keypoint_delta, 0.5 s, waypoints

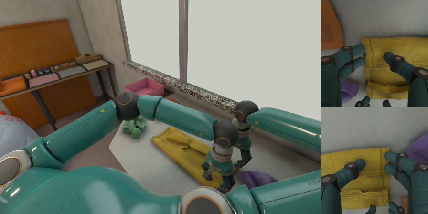R 247 555 418, -1 100 1, 63 1 -78, 30, tips 0 -24 146, 12 23 147, -12 23 147. L 154 557 326, 0 100 0, -64 0 77, 29, tips 0 23 145, 12 -23 146, -12 -23 147. Base. Camera 598, -4 56 83, 100 8 0

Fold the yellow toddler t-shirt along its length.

R502516496501501497495501504t500499500i500500500m500500500 L501509505498500499498501499t500500500i500500500m500500500 B500500500
